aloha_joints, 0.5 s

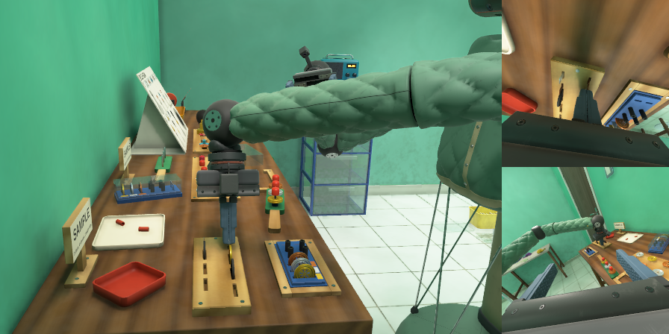R joints 37 47 -22 139 -98 43 11, 595 -92 260, 38 92 -7, 90 -39 -19, 110. L joints 105 46 -114 89 -95 89 -51, 874 391 34, 1 33 -94, -100 4 0, 0. Torso joints 480. Base. Camera 962 1151 383, -16 -95 -27, -99 16 2
[1.833, 0.796, -1.988, 1.546, -1.650, 1.558, -0.885, 0.00, 0.640, 0.823, -0.376, 2.417, -1.708, 0.755, 0.187, 1.00, 0.480, 0.000, 0.000, 0.000]

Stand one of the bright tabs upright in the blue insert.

[1.872, 0.830, -1.973, 1.603, -1.666, 1.564, -1.007, 0.00, 0.640, 0.823, -0.375, 2.418, -1.708, 0.755, 0.188, 1.00, 0.480, 0.000, 0.000, 0.000]
